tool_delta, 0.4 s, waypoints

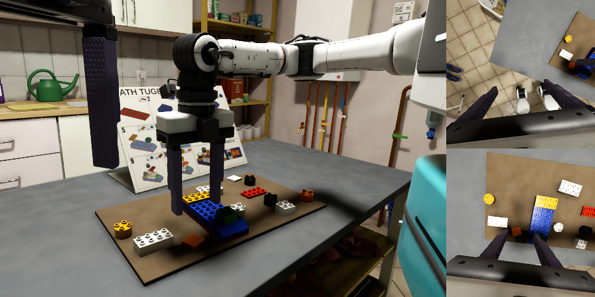R -42 233 486, 0 100 0, 81 0 59, 70. L -135 83 206, 0 100 0, 32 0 95, 128. Base. Camera 318, 1 26 97, 100 -3 0

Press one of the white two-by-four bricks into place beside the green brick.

R516428526500500498500 L500500500500500500500 B500500500
